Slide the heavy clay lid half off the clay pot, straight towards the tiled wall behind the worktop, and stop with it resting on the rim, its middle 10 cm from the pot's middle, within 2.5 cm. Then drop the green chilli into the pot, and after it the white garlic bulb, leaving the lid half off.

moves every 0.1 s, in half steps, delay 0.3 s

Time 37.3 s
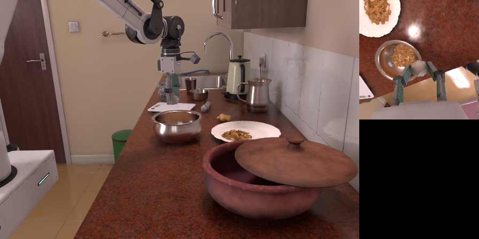C518 R492570520500600500470500405043e407446453

R552504351497482499500
R549502350497482499500
R551502349497484499500
R552502351497484499500
R552504351498486501500
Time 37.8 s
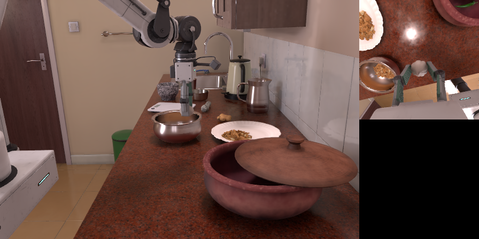C518 R504571486500600501484501401043e408444442

R550504352500490500500
R550510356499494498500
R547516366
R538524395497498499500
R528530424
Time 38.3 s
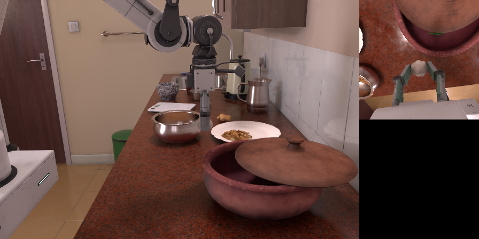C518 R515572452500600501494501400043e413445432

R515528458
R506520481
R502510495
R500504500
hold
